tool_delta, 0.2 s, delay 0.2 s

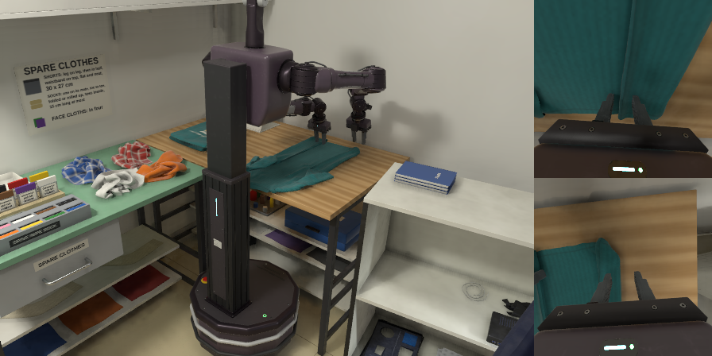R 466 768 2039, 17 96 20, 77 0 -64, 40. L 298 832 2195, 15 97 21, -77 -2 64, 32. Base. Camera 1661, 1 43 90, 100 -2 0

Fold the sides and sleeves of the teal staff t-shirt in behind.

R500500500 L503500510500500500496 B500500500
